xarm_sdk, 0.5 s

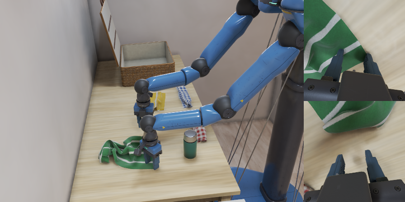R 630 -45 71, 0 0 -100, 97 -26 0, 46. L 621 181 14, 0 0 -100, -60 80 0, 46. Base. Camera 656 1140 926, -5 -86 -52, -99 9 -6
right.set_servo_cartesian([629.8, -44.7, 71.5, 180.0, 0.1, 74.9])
right.set_gripper_position(417)
left.set_servo_cartesian([620.6, 180.9, 14.2, 180.0, 0.0, -143.0])
left.set_gripper_position(413)
base.move(0.0, 0.0, 0.0)

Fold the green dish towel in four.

right.set_servo_cartesian([629.7, -44.7, 71.6, 180.0, 0.1, 74.9])
left.set_servo_cartesian([621.2, 180.8, 10.3, 180.0, 0.1, -143.0])
base.move(0.0, -0.1, 0.0)
